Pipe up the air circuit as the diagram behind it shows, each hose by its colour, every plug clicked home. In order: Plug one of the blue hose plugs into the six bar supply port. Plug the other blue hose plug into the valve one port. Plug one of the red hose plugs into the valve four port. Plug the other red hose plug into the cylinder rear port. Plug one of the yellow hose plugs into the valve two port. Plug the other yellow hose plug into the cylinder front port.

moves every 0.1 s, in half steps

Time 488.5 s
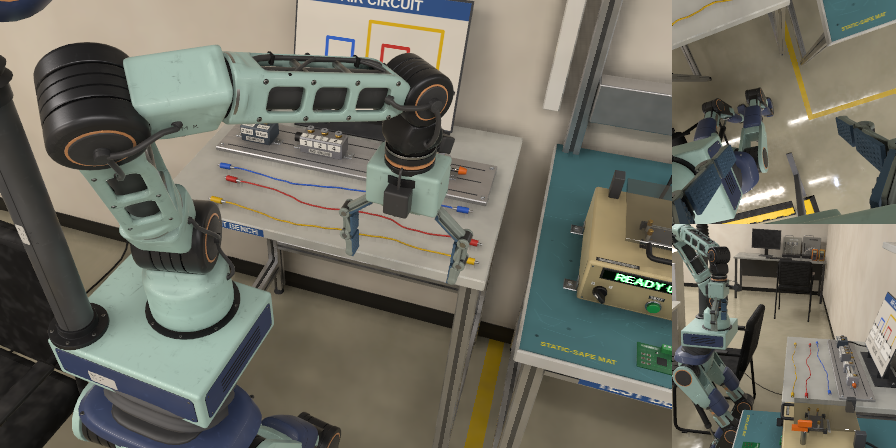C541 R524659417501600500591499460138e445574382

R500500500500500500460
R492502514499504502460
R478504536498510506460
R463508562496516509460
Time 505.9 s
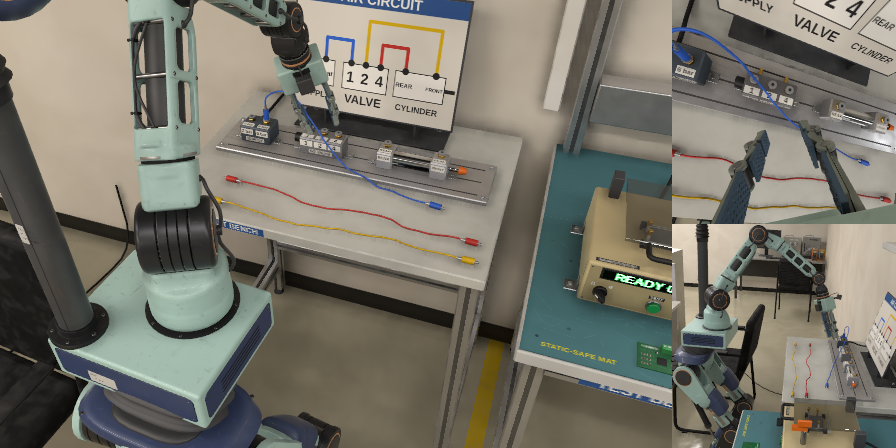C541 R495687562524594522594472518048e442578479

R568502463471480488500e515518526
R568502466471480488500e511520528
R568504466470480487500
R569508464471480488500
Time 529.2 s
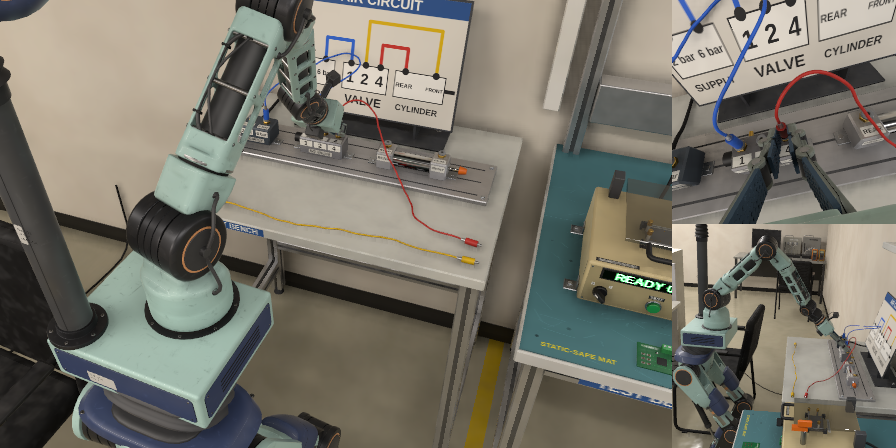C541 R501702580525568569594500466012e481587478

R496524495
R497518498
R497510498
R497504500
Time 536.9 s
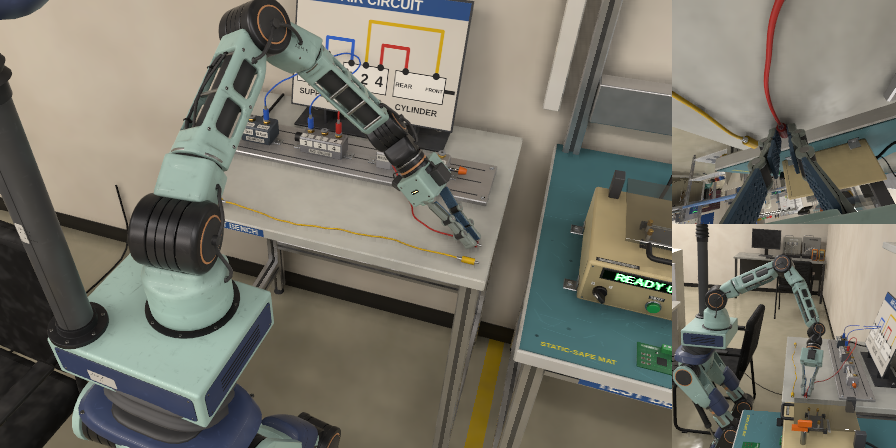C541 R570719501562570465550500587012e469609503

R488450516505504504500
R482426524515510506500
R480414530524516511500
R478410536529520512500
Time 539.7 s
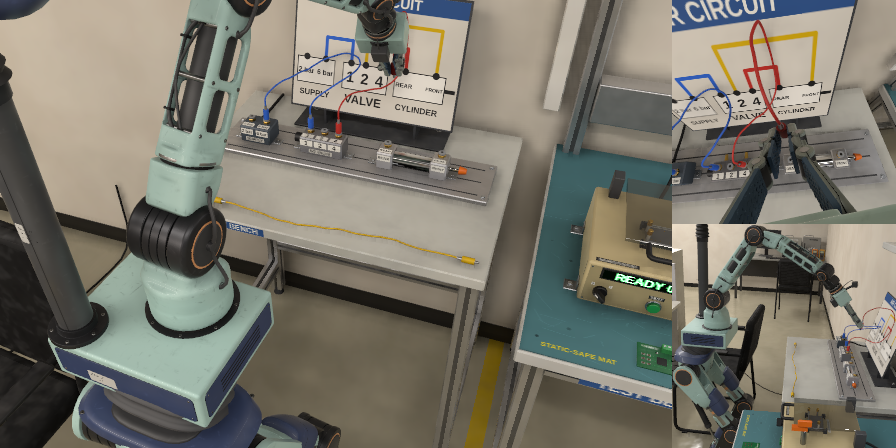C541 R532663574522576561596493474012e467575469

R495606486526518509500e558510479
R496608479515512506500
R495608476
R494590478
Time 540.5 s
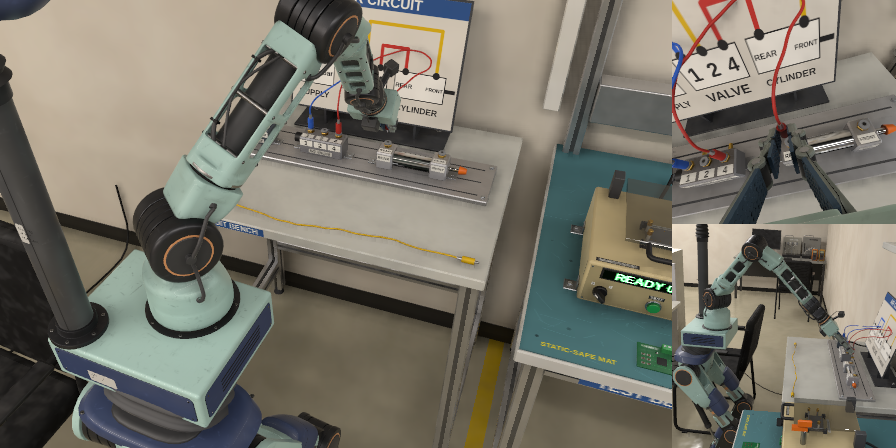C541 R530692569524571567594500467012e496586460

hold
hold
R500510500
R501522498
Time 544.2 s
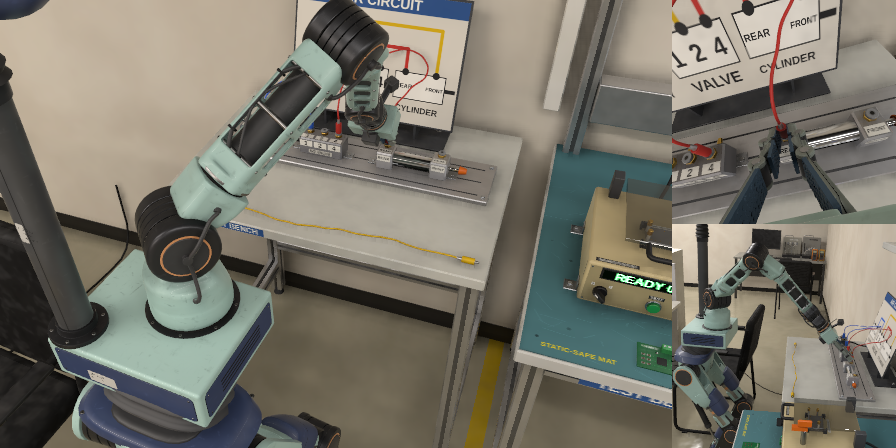C541 R531701569524571567594500467012e505593459

R498498499500500500514
hold
R500500500
hold
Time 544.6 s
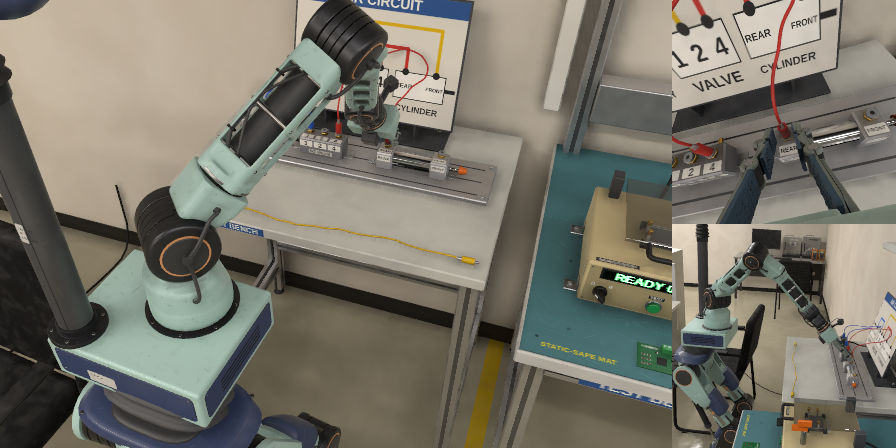C541 R531701569524571567594500467027e505593459

R495494494
R484474478
R474462465499502502500
R470468467496508509500
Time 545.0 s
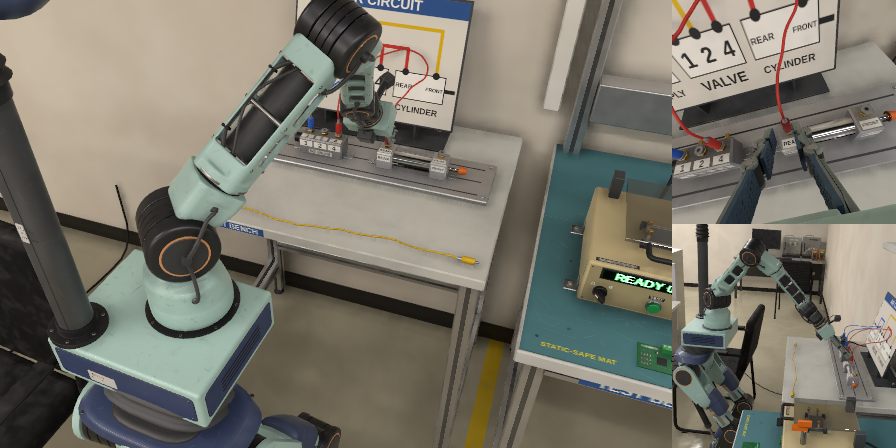C541 R528696565524571566594500466027e501588455

R469480474491512516500
R469480482491514518521
R469476484492514517500
R471478486494514515500e385466543
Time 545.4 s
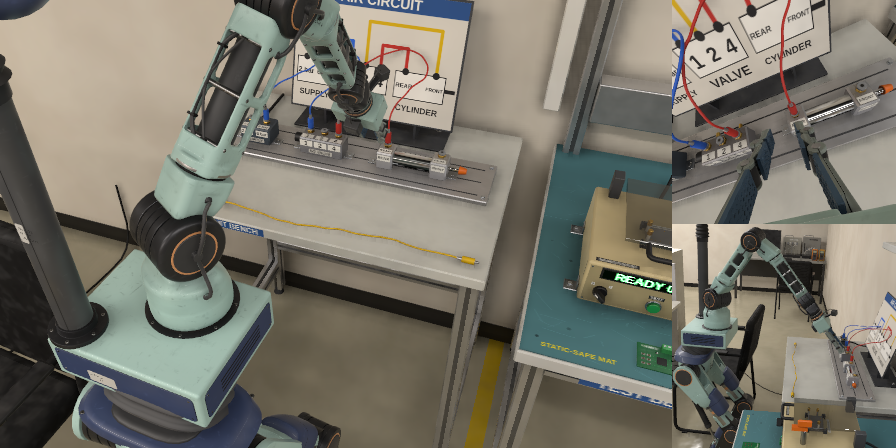C541 R521692560520577560590510457039e479577463

R468480486492514514500e410478527
R463486480488516519500e425484516
R448484479488518523500
R441484478488522526500
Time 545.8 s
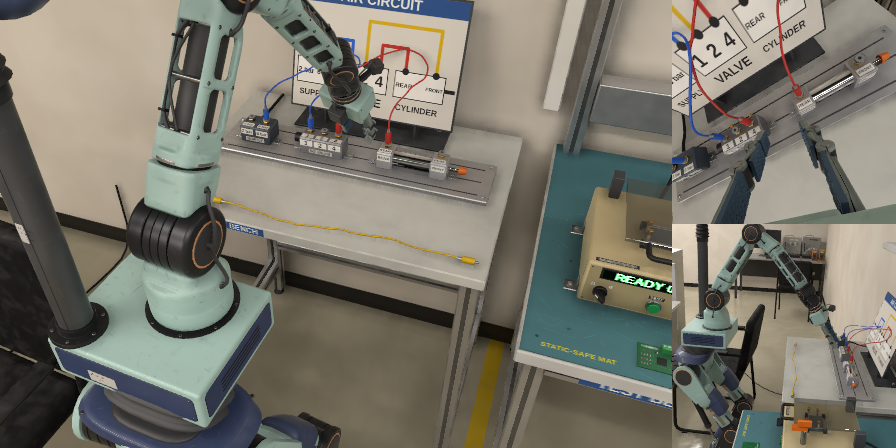C541 R511688556515584552582519446048e462572466

R437488478487524528500
R437492480484522528500
R436494482484520528500
R436496482486522529500
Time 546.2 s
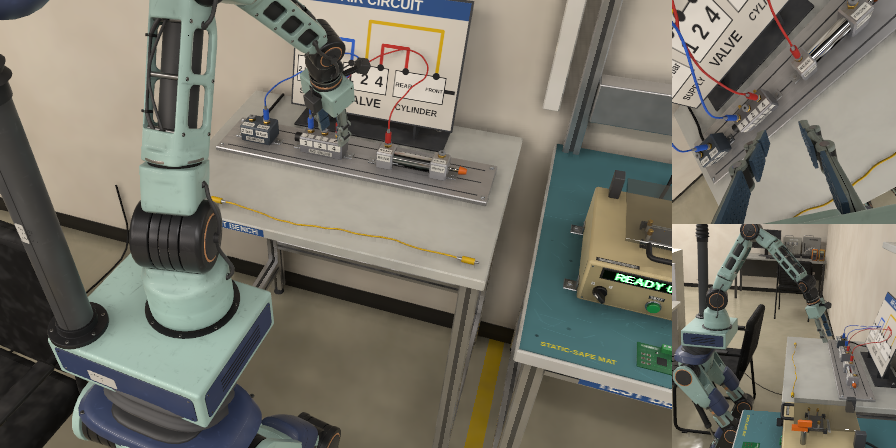C541 R498686552504591541567528431048e453571466

R438496483486522529500
R436498485486522529500
R436502485486522529500
R435504484486522529500
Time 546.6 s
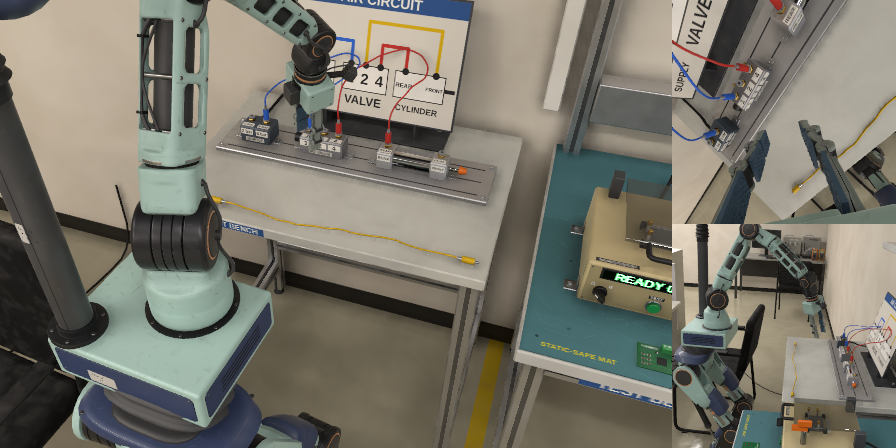C541 R484685548490594532547533418048e450570466

R434506485486522529500
R435508484486522529500
R436510485487520528500
R438512486487520528500
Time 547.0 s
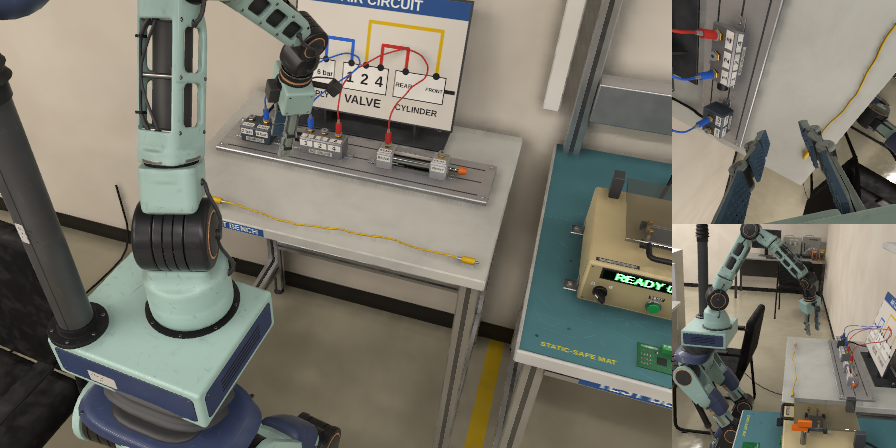C541 R470687545475594525526532409048e449571467

R438514486486522529500
R438516486486522529500
R440520487487522528500
R441524486487522528500
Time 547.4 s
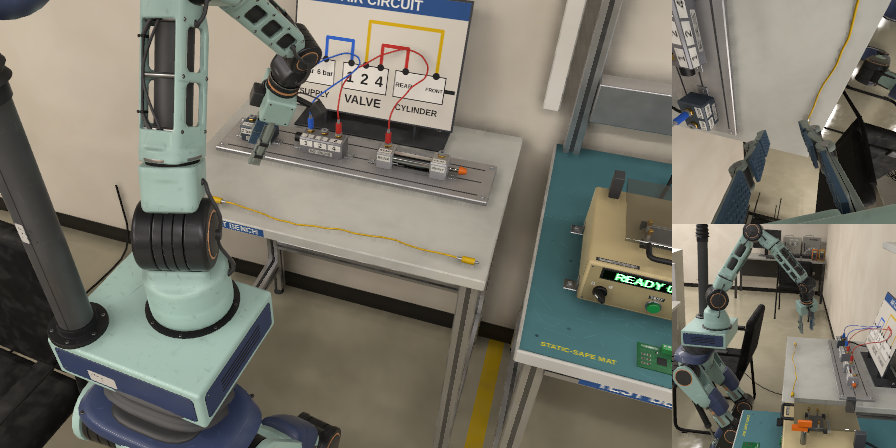C541 R456691542460589521504525403048e449572470

R444528488488522529500
R447534488487522530500
R450540487486522529500
R454548488487522528500e509530544
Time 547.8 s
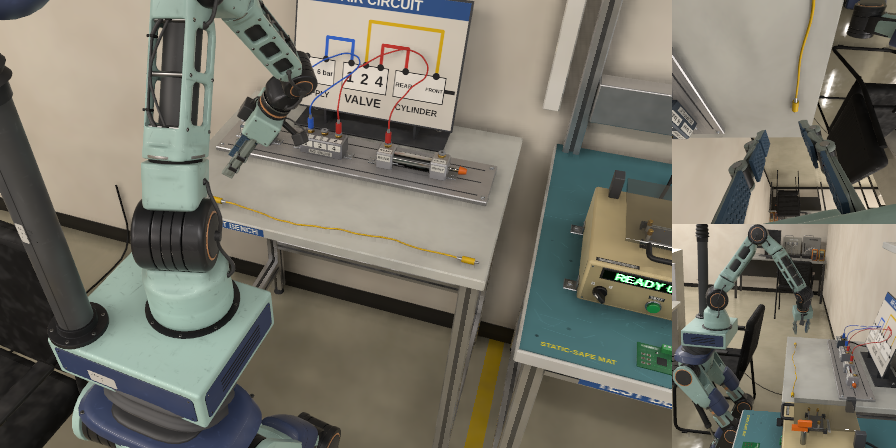C541 R444698539444581521483513402048e451576476

R460554490487522528500
R470558493488518523500
R484560495492514517500
R492544497496508509500
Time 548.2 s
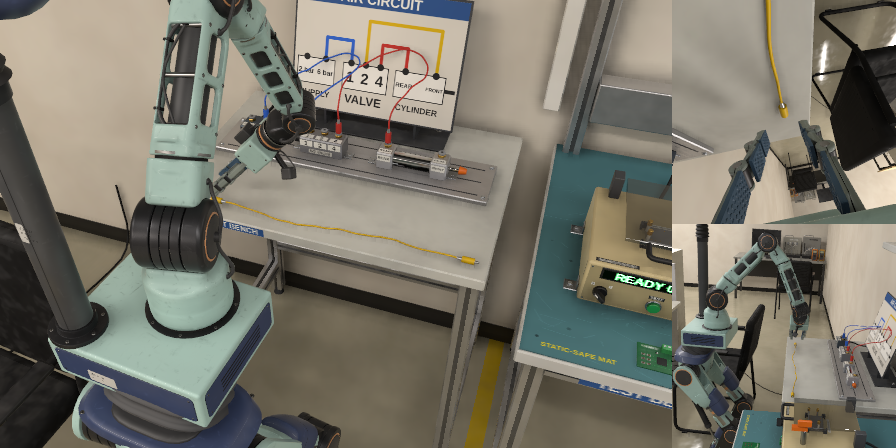C541 R438710538434572523469501405048e455585487

R497518498
hold
hold
R500502500500500500486
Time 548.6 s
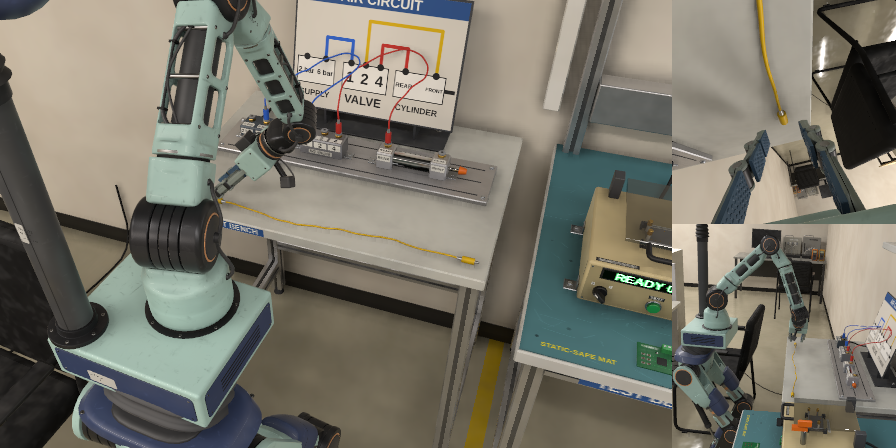C541 R437712538433571523468500405048e456587489

R492512501
R484522501500500500478
R486524499
R496522499500502500497
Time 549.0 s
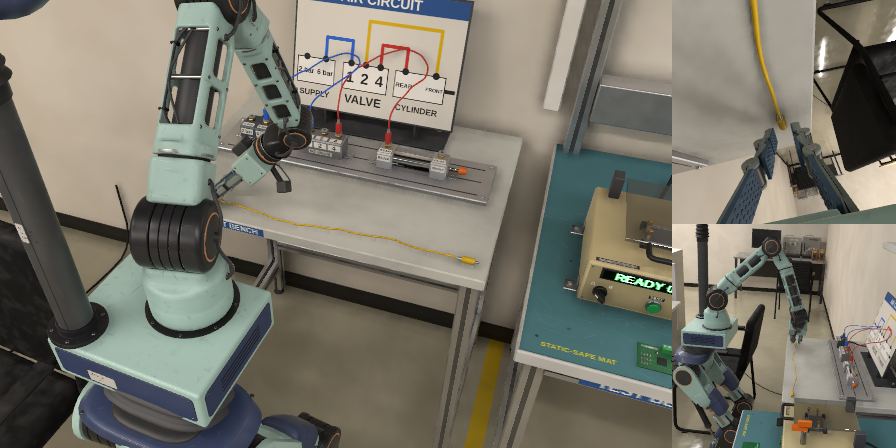C541 R435716538433571523468500405025e456589491

R501518498
R501514498
R500508500
hold
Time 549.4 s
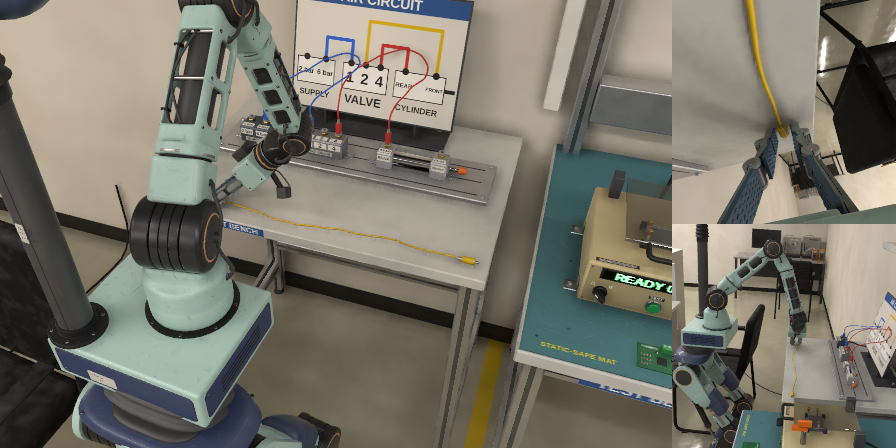C541 R435718538433570524467500406022e457591493

hold
R500504500500500500490
R500504500500500500490
R500504500498500499490
R500502500498498499486
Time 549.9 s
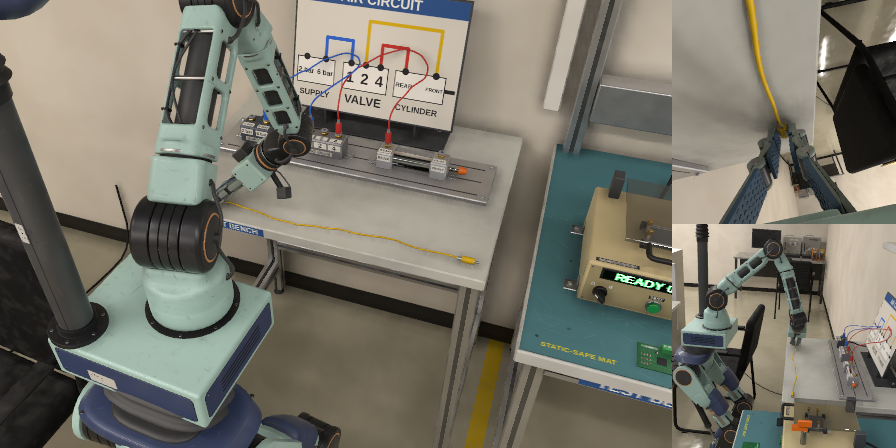C541 R435719538433570524467500406014e457591493

hold
R500502500500500500500
hold
hold
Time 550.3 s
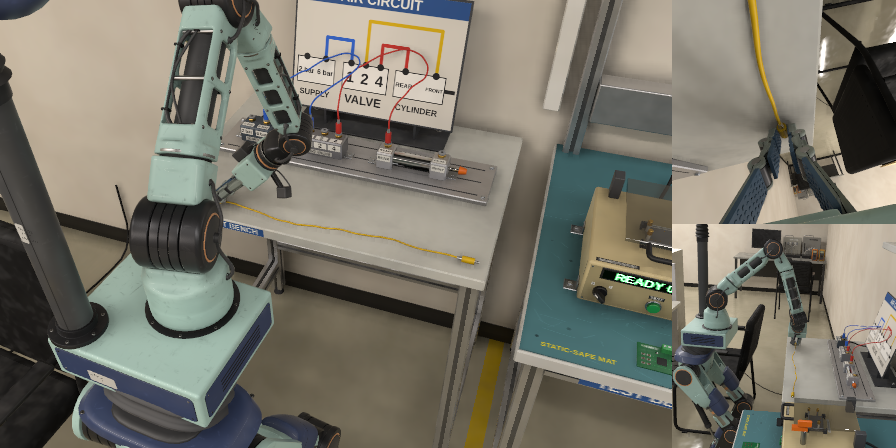C541 R435719538433570523467500406013e457591493

R502478501501498496500
R503454502503494492500
R506440505508488486500
R511444508511482478500
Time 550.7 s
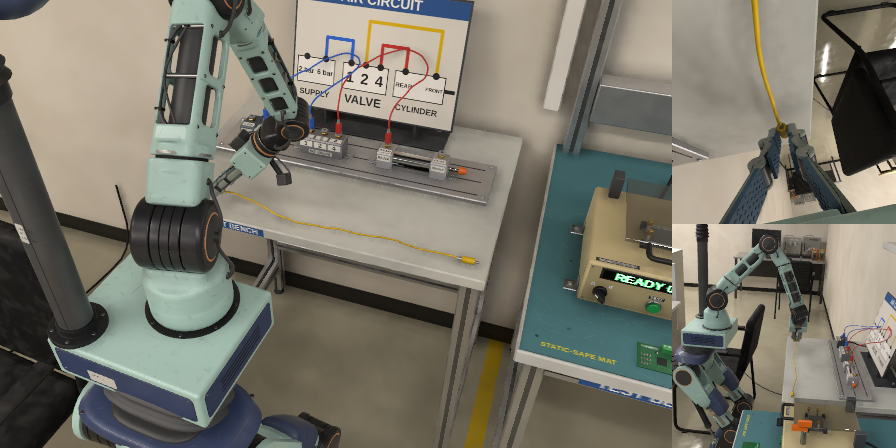C541 R436711539436574523472505404013e454584486

R515446514513478472500
R519450514513478472500
R524454518513478472500
R529458522513478472500
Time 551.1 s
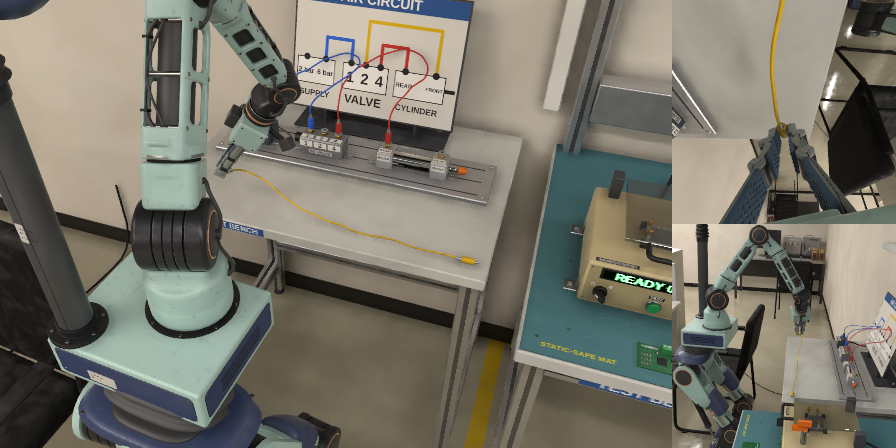C541 R440700541450584521490519402013e448576476

R532462521513478472500
R533466522513478472500
R535470524513478472500
R536474525513478472500
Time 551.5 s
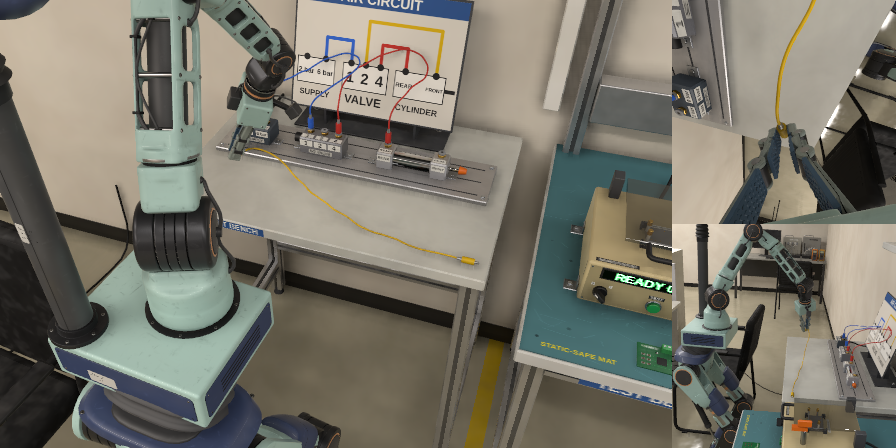C541 R447692546464591523511528405013e445572470

R539478524513478472500
R541480526513478472500
R541482528513480472500
R540486527513480472500
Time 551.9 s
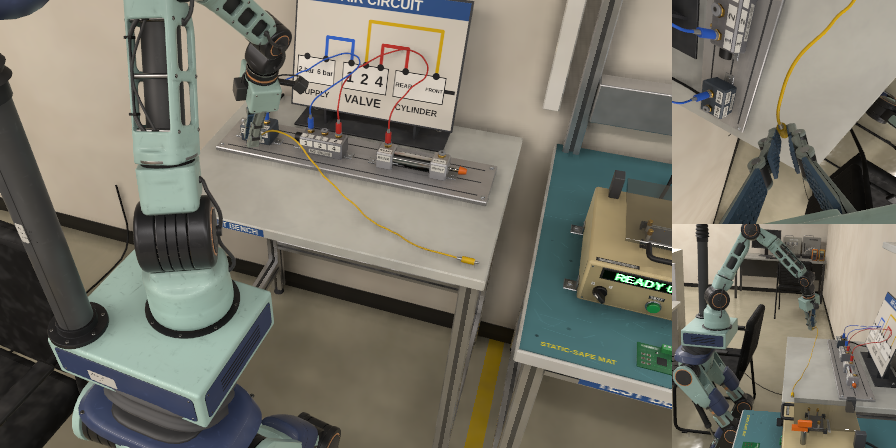C541 R456688551480594527533533411013e443571468

R541488528513478472500
R543490530513478472500
R543492530513478472500
R541494528515478474500
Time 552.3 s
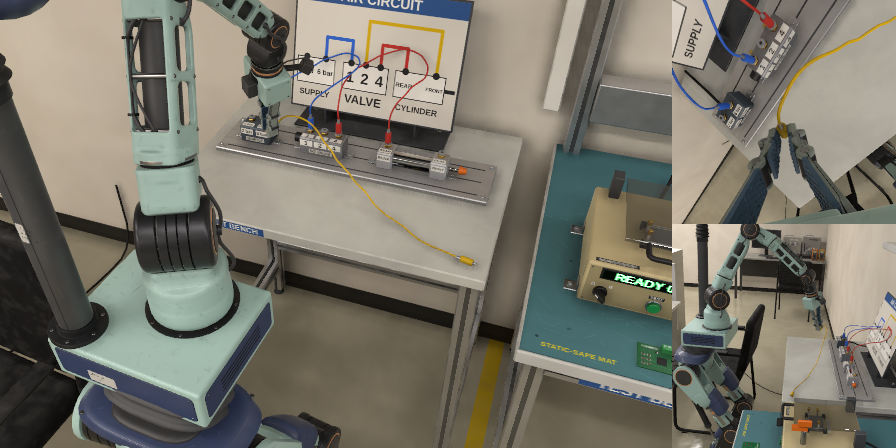C541 R466686558494594534553532422013e442571467

R541496528515480474500
R543500530514480471500
R543502530514478471500
R543502530513478472500
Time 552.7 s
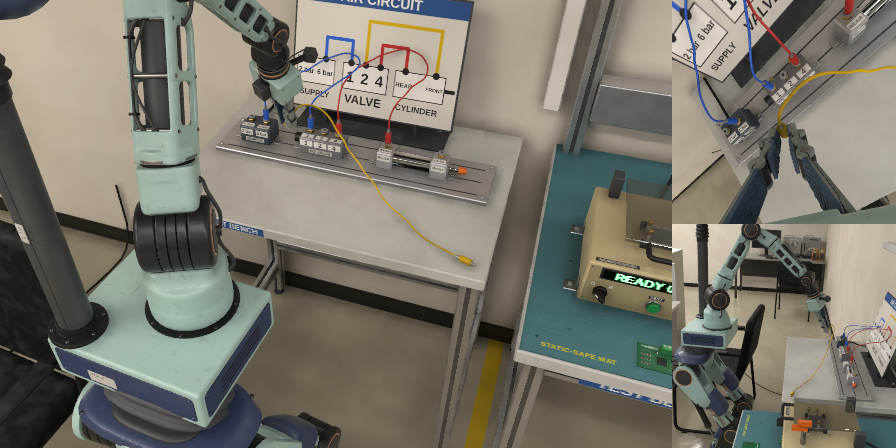C541 R475686564507590544571526435013e443571468

R542504531513480472500
R540506533514480471500
R538510533513478472500
R539510534513478472500
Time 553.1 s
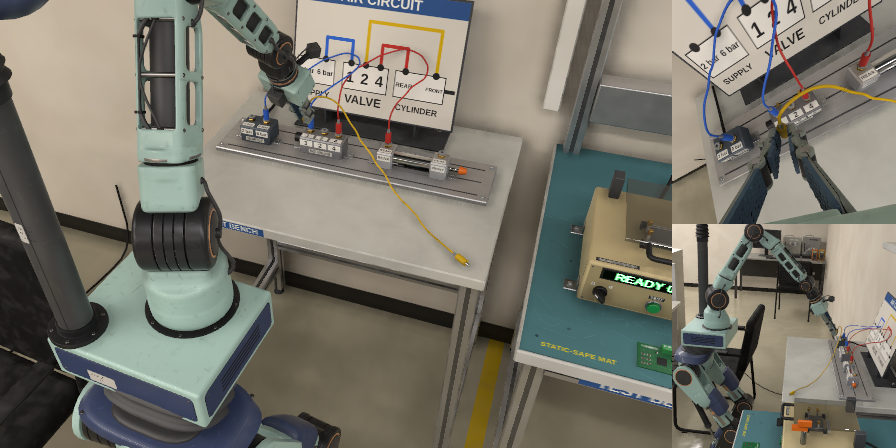C541 R484687571517582554585515450013e447573472

R538514536515478474500
R534516538514480475500
R528518539511484478500
R521518538509488484500
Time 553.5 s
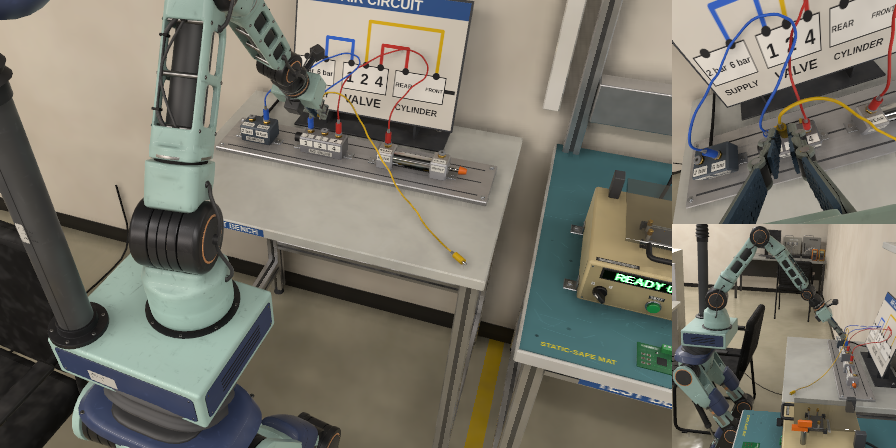C541 R491690580523573564593503464013e456577477

R512512524
R504504508501498498500
R500498500
hold
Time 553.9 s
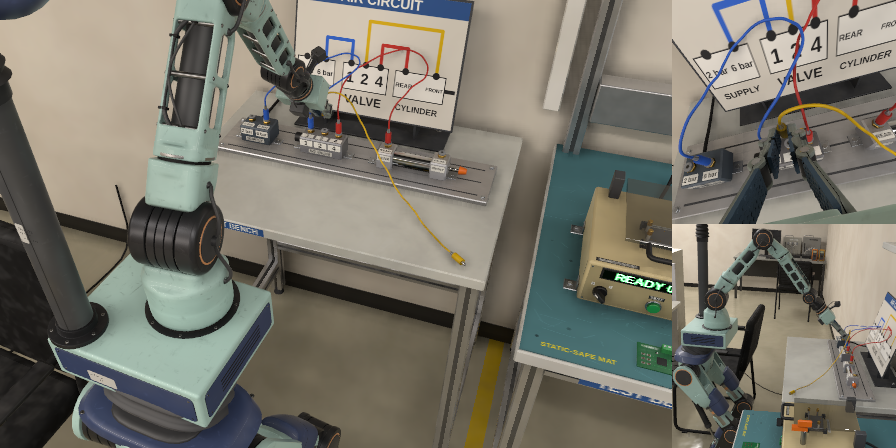C541 R493692583524571567594500466013e459579479

R500500500
hold
R500502500
R500512500
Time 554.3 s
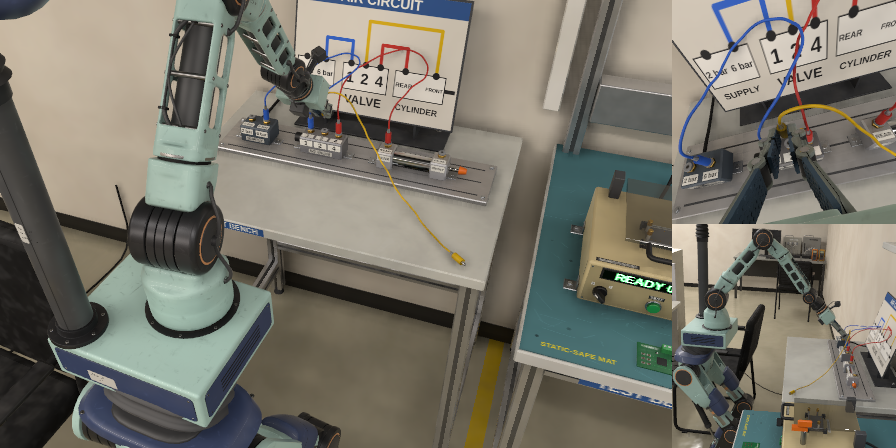C541 R493692583524571567594500466013e459579479

R498526499e518512509
R500532497e522514511
R500530497500498500500
R498522499
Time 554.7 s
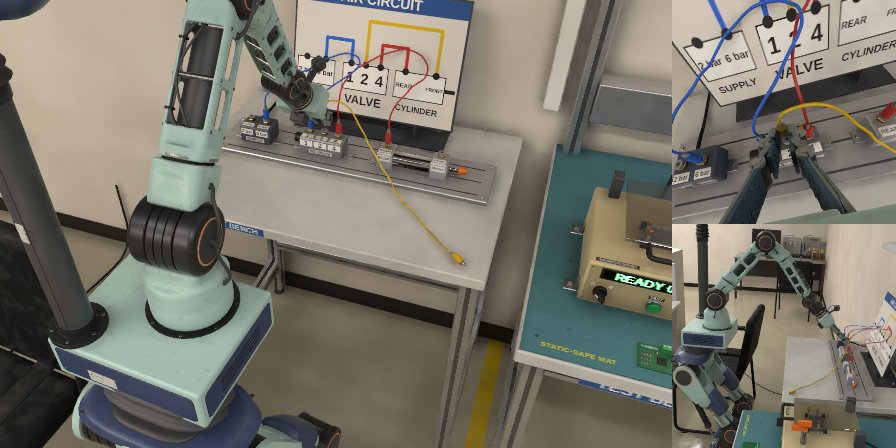C541 R493697583524571567594500467013e463582481

R500518500
R501514498
R500516497
R498524496
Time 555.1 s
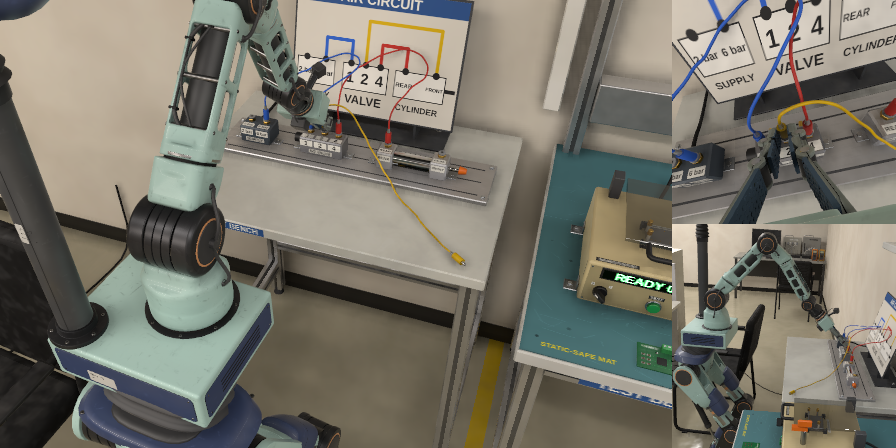C541 R493700583524570568594500467013e465583483

R498528496497500500500
R498532493
R498536493
R498538493
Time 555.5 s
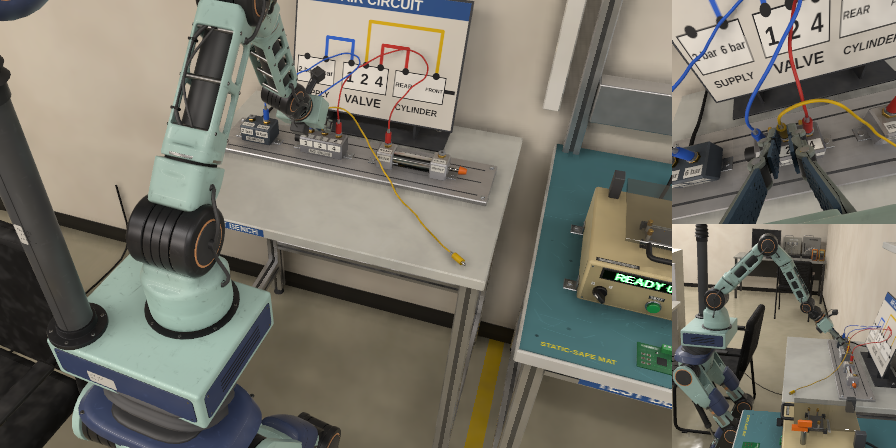C541 R493702583524568569594500467013e466585484

hold
R499524494
R498518496
R500510497
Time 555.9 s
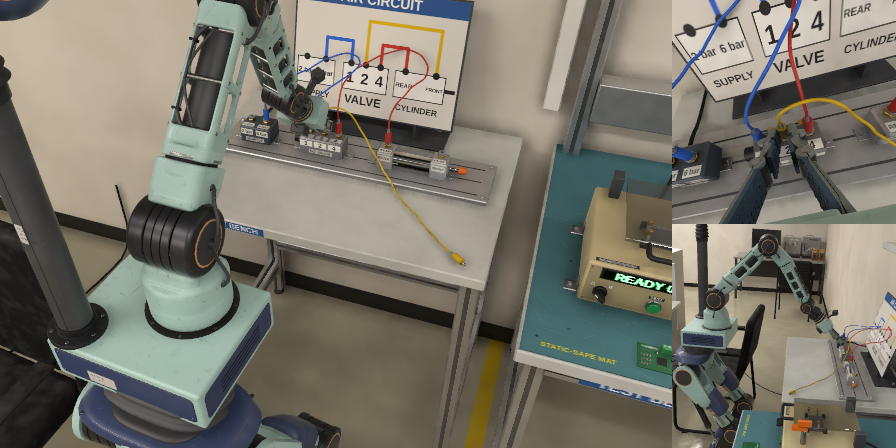C541 R493702583524568569594500467013e466585484

R500504497
R500502497
hold
hold
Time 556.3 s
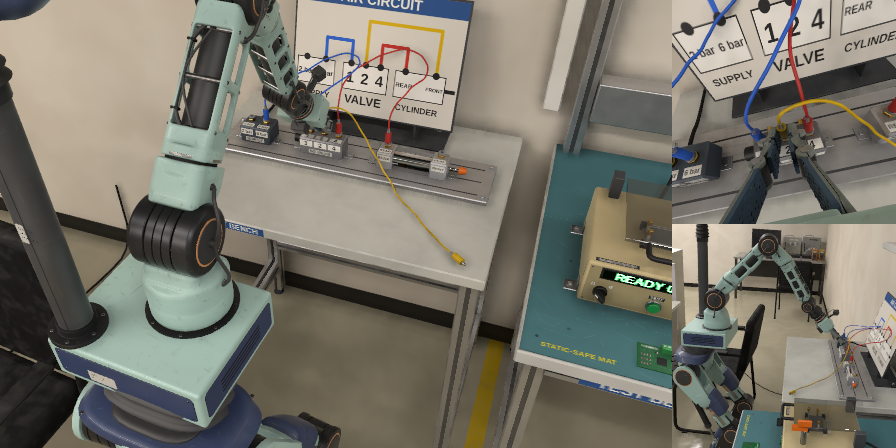C541 R493702583524570567594500467013e465584483

R500498500
R500496500
R500494500
hold
hold
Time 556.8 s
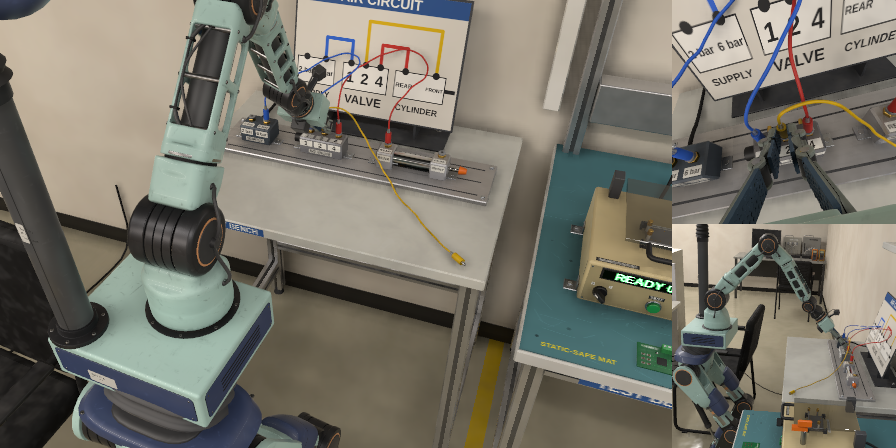C541 R493702583523571566594500467013e464584483

R500500500
hold
hold
hold
R500500500500500500514
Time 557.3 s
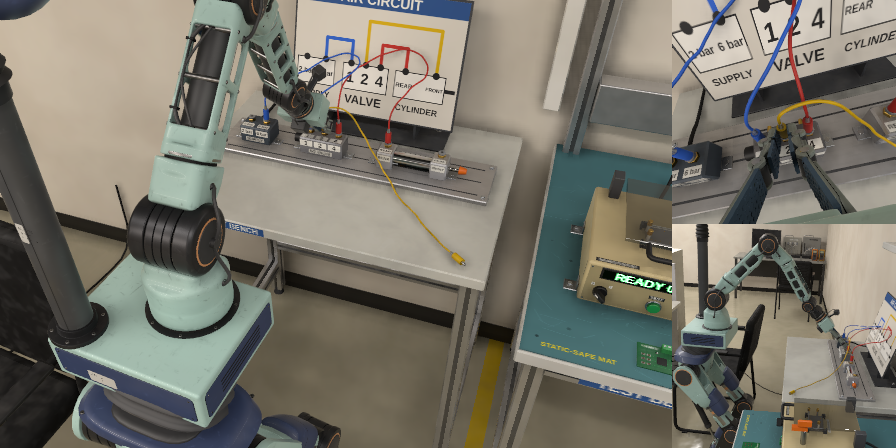C541 R493702583523571567594500467013e464584484

hold
hold
hold
R500494490
